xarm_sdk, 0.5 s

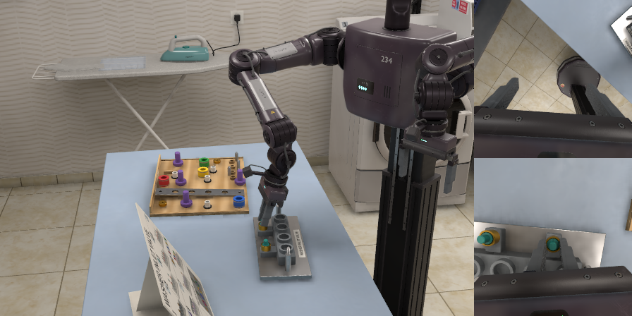R 480 -117 924, 22 -14 -97, -50 -87 1, 21. L 401 346 1197, 0 0 -100, 0 -100 0, 110. Base. Camera 1603 1031 1861, -60 -68 -42, -74 67 -2
right.set_servo_cartesian([480.3, -116.8, 924.3, 179.5, -14.9, -29.8])
right.set_gripper_position(165)
left.set_servo_cartesian([400.8, 345.9, 1196.7, 179.9, 0.1, 0.0])
left.set_gripper_position(850)
base.move(0.0, 0.0, 0.0)

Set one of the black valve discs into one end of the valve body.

right.set_servo_cartesian([476.3, -124.8, 940.6, 180.0, -15.0, -30.0])
right.set_gripper_position(152)
left.set_servo_cartesian([400.7, 346.1, 1196.5, 179.9, 0.1, 0.0])
base.move(-0.3, 0.0, 0.0)
